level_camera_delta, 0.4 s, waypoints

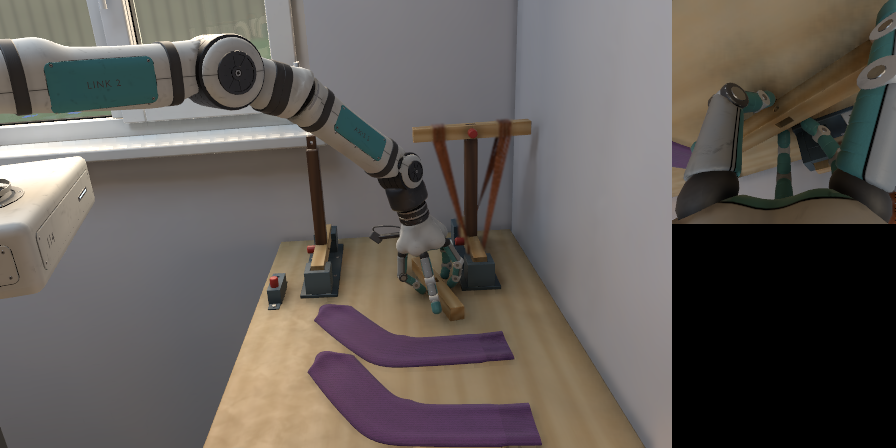R 159 539 1047, 25 97 5, 95 -26 17, 46, tips 0 -31 147, 112 -36 129, 18 25 146, -18 25 147, -111 -36 131. Base. Camera 563, -3 35 93, 100 8 0

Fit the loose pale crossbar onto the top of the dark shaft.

R500500500500500500476t500514500i500500500m493490500r508488500l498499498 B500500500
